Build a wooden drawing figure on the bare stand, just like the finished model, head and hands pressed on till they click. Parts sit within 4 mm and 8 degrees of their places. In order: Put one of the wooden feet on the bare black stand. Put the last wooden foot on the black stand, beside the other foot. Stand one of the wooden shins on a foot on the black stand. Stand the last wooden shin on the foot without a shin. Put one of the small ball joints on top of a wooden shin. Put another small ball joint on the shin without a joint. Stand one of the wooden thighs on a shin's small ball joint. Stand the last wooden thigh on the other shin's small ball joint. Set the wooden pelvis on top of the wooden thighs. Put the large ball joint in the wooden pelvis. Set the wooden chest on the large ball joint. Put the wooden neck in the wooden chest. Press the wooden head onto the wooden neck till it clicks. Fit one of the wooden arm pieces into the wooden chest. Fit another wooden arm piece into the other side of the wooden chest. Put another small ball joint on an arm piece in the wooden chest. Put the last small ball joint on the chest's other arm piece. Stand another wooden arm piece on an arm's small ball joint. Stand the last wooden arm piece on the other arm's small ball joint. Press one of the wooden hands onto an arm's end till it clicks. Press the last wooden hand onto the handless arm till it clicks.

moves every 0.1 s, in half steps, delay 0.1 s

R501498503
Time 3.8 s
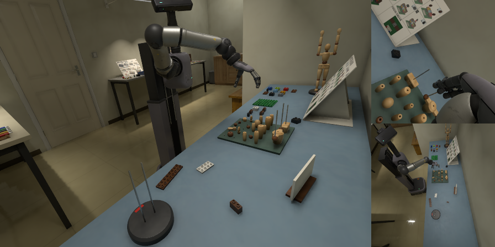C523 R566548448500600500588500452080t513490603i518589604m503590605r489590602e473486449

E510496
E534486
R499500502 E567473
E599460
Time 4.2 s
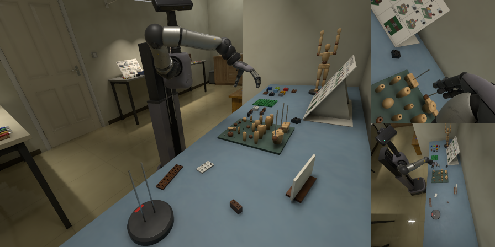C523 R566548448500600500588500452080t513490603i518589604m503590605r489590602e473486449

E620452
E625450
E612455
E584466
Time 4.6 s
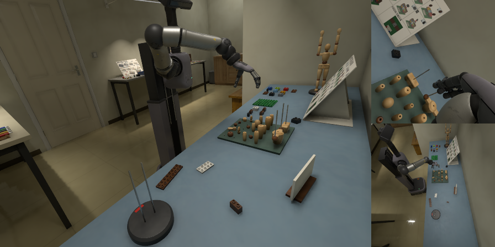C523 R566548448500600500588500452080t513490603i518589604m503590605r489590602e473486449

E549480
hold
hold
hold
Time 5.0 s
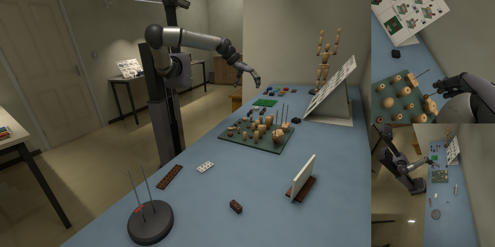C523 R566548448500600500588500452080t513490603i518589604m503590605r489590602e473486449

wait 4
Ri499500500m500492500r500497501
Ri497500500m500471494r500480499
Ri496500500m501453476r501451484
Ri496500500m502457464r502449462
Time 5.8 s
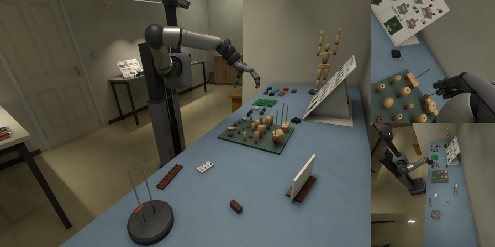C523 R566548448500600500588500452073t513490603i515589604m503561599r489567601e473486449

Rm502475466r502466457
hold
hold
Rm500500495r500500495
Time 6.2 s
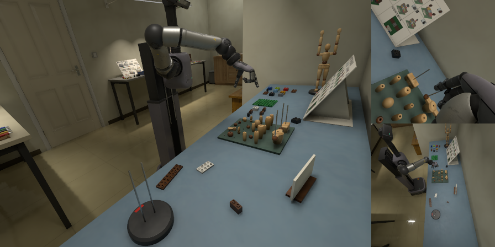C523 R566548448500600500588500452060t513490603i513588604m505537566r491534560e473486449

R501496502r500500497
R501486502e500488500
R501468502e500470500
R501452502e500454500
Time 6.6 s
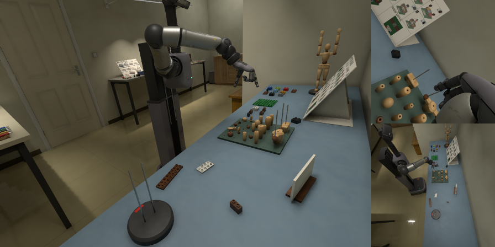C523 R566547447500600500588500452060t513489603i513588604m505537562r491534556e473484449

R499442503e498448501
R499440503e498448501
R501446502e500450500
R501462502e502456499
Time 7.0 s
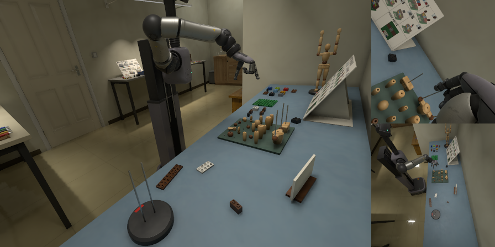C523 R566535447500600500588500452060t513489603i513588604m505537562r491534556e473474450

Re502474499
hold
hold
hold
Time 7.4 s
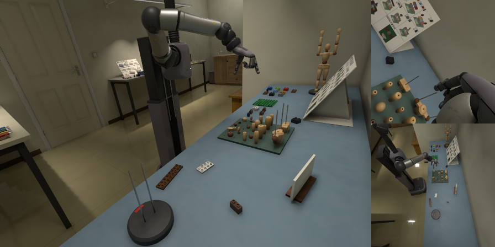C523 R566533447500600500588500452060t513489603i513588604m505537562r491534556e473471450

hold
B500499501
B498492505
B495480513
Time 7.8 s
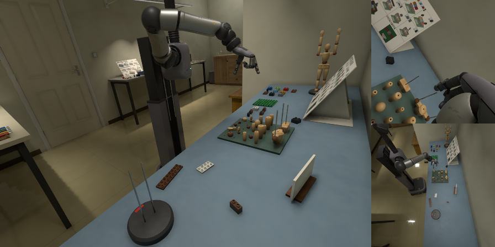C523 R567533448500600500588500452060t513489603i513588604m505537562r491534556e473471449

B493468521
R494498496 B491457528
B489449534
B488443538
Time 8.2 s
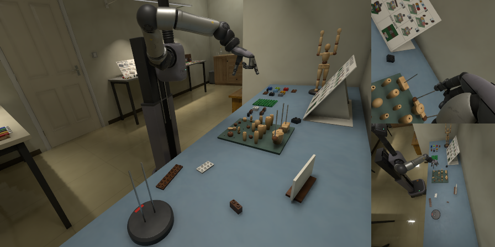C523 R563533441500600500592500460060t513489603i513588604m505537562r491534556e469471435

B488439540
B488438541
B488440540
B488444537
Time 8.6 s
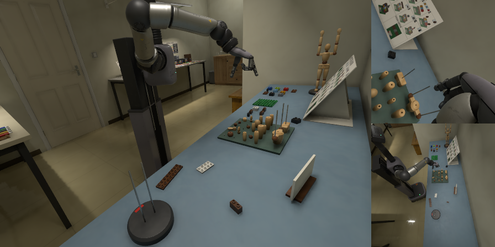C523 R558533431500600500596500471060t513489603i513588604m505537562r491534556e467471413

B490451533
B492460527
B494471519
B496483512
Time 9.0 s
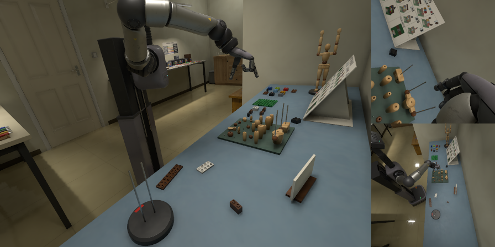C523 R556533424500600500598500480060t513489603i513588604m505537562r491534556e467470399

hold
hold
hold
hold
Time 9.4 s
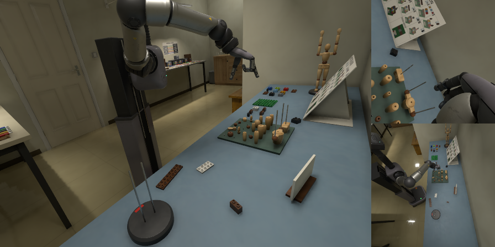C523 R557533425500600500598500480060t513489603i513588604m505537562r491534556e467470398

hold
hold
hold
hold
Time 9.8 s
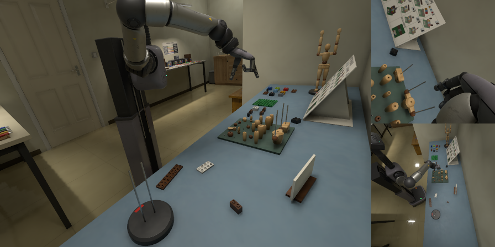C523 R557533424500600500598500480060t513489603i513588604m505537562r491534556e467471398

R500502502500502500500
R500508504500506504500e508504500
R498522508500516508500e520508501
R501536512501526512500e536512504
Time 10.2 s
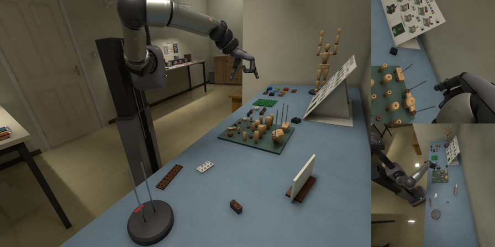C523 R556535424498600500597502476060t513489603i513588604m505537562r491534556e468471398

R501548518501536514500e548520507
R501558522501546516500e561528509
R499568526499556514500e571540512
R498572530498564508500e575550514
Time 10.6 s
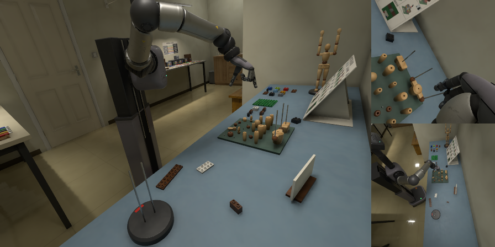C523 R556545428488599503587511451060t513489603i513588604m505537562r491534556e479476399

R498574536496566502500e577560516
R496572538494568496500e573570516
R494568538494568492500e569578518
R492562537493566486500e559580519
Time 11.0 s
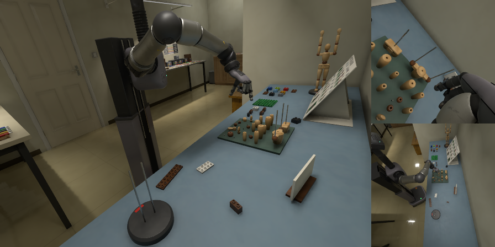C523 R556559434490599504559509420060t513489603i513588604m505537562r491534556e492488403

R490552533495562484500e547578517
R488544529495554482500e537574516
R487534525495544484500e529560516
R491524519495534488500e519546511
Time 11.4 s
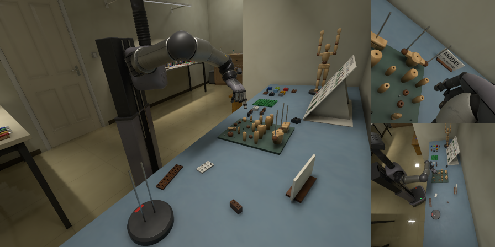C523 R554568440502600502526501403060t513489603i513588604m505537562r491534556e500501405

R495514512498522492500e513530509
R496506506
hold
hold
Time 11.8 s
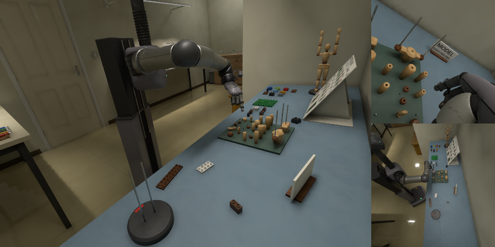C523 R554569440505600501519500402060t513489603i513588604m505537562r491534556e501505407

hold
hold
hold
R498498504
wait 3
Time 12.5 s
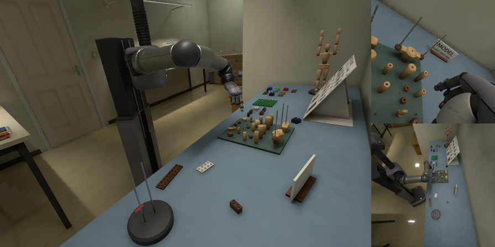C523 R554569441505600501519500402060t513489603i513588604m505537562r491534556e501505407

E499500
E486504
E460511
E427520
E395528
E371534
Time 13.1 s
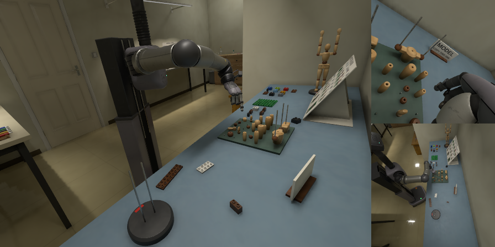C523 R554569441505600501519500402060t513489603i513588604m505537562r491534556e501505407

E359537
E359537
E371534
E395528
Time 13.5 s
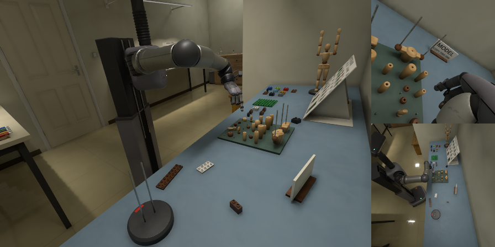C523 R554569441505600501519500402060t513489603i513588604m505537562r491534556e501505407

E429519
hold
R499498502
hold
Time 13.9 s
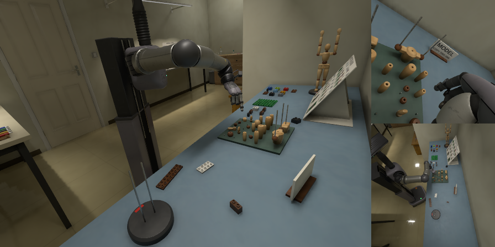C523 R554569441505600501519500402060t513489603i513588604m505537562r491534556e501505407

hold
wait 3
R498502504500502500500t500505501i500496501
R498506506500506500500t500509501i500492501
R494516508501512498500t500512501i500488501
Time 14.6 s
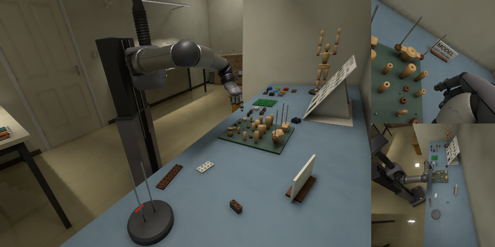C523 R553570441505600501518500402053t513494604i513582606m505537562r491534556e502505407

R493524510499518497500t500513500i500492499
R491532511500526496500t500512500
R489540515500532496500t500512500i500494499
R487544516500536494500t500513500i500489500
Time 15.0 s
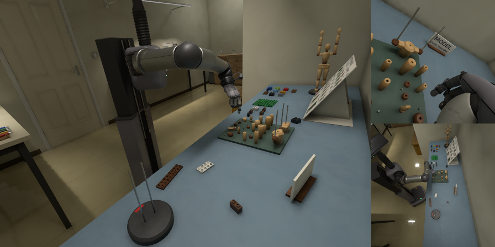C523 R552575443507600500503500400034t513508604i513573605m505537562r491534556e504508410

R486548518499538493500t500511500i500488500
R486548518498540490500t500509500i500488500e517542527
R488548519499538493500t500502499i500495499r500500499e512544523
R489548517498534495500t501516496i502483496m500500498r500500498e509546521
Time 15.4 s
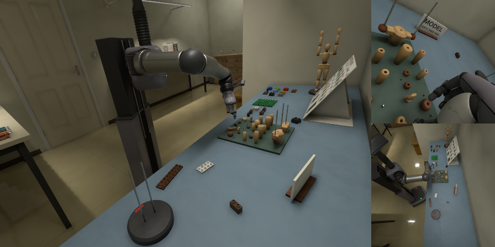C523 R550583445511599498481500402017t513519605i513560605m505537562r491534556e507515414

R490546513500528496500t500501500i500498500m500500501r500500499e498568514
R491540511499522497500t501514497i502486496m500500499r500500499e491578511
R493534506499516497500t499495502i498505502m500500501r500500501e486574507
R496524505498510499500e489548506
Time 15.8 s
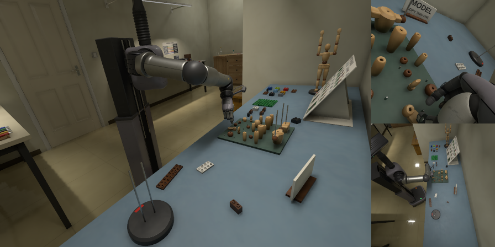C523 R549592447513599495464500407001t513529603i514549603m505537562r491534555e506528417

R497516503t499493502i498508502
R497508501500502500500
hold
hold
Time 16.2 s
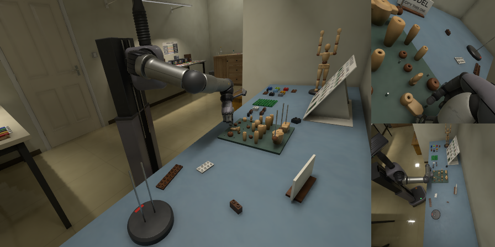C523 R548594448513599495462500408011t512522605i513556605m505537562r491534555e506531417

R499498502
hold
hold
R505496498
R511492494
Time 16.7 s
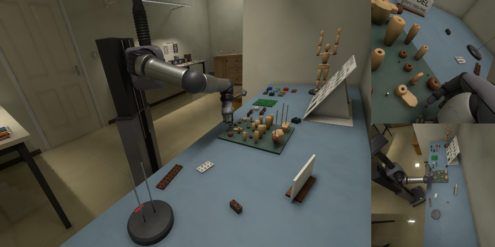C523 R549594447513599495462500408012t512522605i513556605m505537562r491534555e506531417

R515492489500502500500
R518494488
R521498487
R520500489498502499500
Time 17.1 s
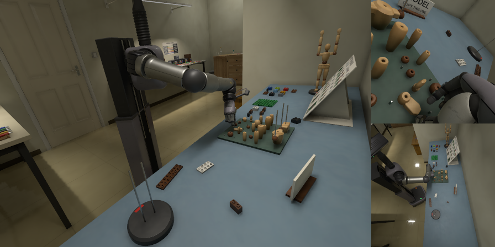C523 R552593445513599495461500408012t512522605i513556605m505537562r491534555e506530418

R514502493
R506504496
hold
R499502502
